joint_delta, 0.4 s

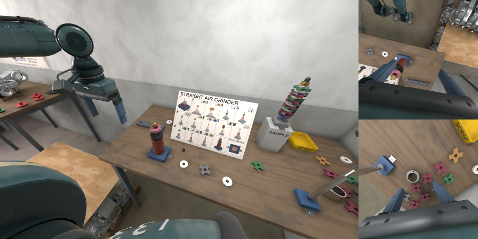R joints 86 60 -89 59 -90 84 -62, 530 -513 150, 4 0 -100, 88 -48 3, 73. L joints -2 119 15 118 121 -86 32, 340 356 329, 0 0 -100, 0 100 0, 110. Torso joints 467. Base. Camera 111 28 559, 75 26 -61, 33 -95 0

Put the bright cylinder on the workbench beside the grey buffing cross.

R505500491503503498995500 L500500499501499500500500
